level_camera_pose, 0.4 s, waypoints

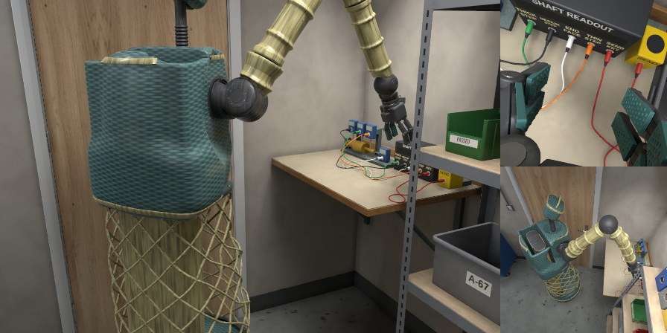R 583 374 1686, 37 91 18, 44 0 -90, 80. Base. Camera 564, 0 28 96, 100 2 0
R646593671537591518544500410080 B500500500

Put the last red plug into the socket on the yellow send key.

R626581686559574532548500412080
